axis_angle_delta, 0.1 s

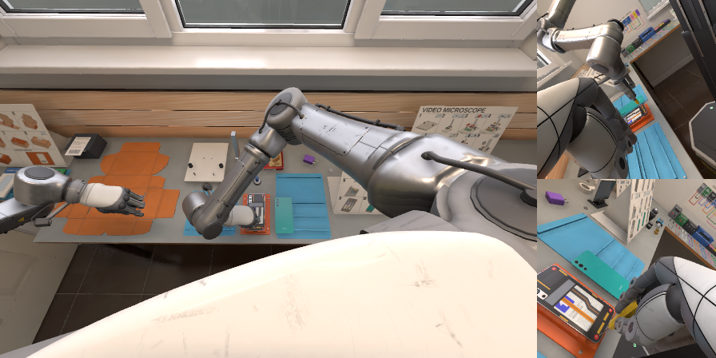R 362 -14 123, 1 -3 -100, -23 -97 3, 4, tips 17 42 133, 26 62 135, 7 62 135, -11 36 73. L 452 302 240, -9 -29 -95, 30 91 -30, 0, tips 23 -48 87, 19 -50 134, 6 -47 80, -11 -44 71. Base. Head -18 60. Camera 119 -17 837, 47 -16 -87, -31 -95 0

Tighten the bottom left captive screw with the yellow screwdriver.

right position: 0.0 0.0 0.0; rotation: -0.32 -0.61 -0.73 0.2; gripper: 0.0; thumb: 0.3 1.8 -0.7; index: -0.2 -1.0 -0.3; middle: -0.1 -1.0 -0.5; ring: 0.0 0.0 0.0
left position: 0.0 0.0 0.0; thumb: 0.0 0.0 0.0; index: -0.1 -0.1 0.0; middle: 0.0 0.0 0.0; ring: 0.0 0.0 0.0
base: 0.0 0.0 0.0
head: 0.1 0.0
